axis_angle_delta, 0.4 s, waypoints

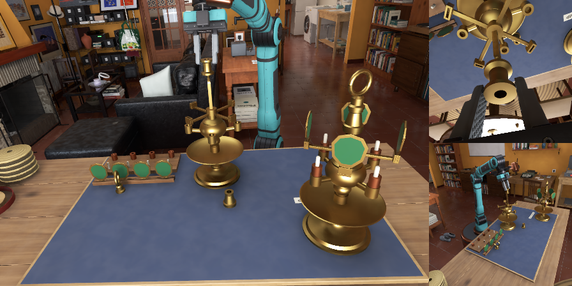R 680 -100 1243, 34 5 -94, -14 99 0, 34. Base. Camera 1421 155 1405, -83 -28 -47, -28 96 -8

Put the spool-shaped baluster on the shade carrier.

position: -0.1 0.0 -4.8; gripper: 0.0
base: 0.0 0.0 0.0
